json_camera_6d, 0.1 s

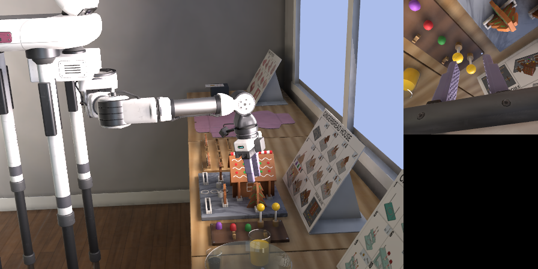R 155 121 1509, 18 95 24, 45 -30 84, 36. Base. Camera 1529, -4 -95 -30
{"arm": {"position": [0.155, 0.121, 1.509], "rotation": [-0.877, 0.042, 0.478, 0.446, -0.299, 0.844], "gripper": 0.036}, "base": [0.000, 0.000, 0.000]}

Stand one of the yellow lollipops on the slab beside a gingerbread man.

{"arm": {"position": [0.166, 0.154, 1.484], "rotation": [-0.919, 0.097, 0.381, 0.340, -0.293, 0.894], "gripper": 0.036}, "base": [0.000, 0.000, 0.000]}
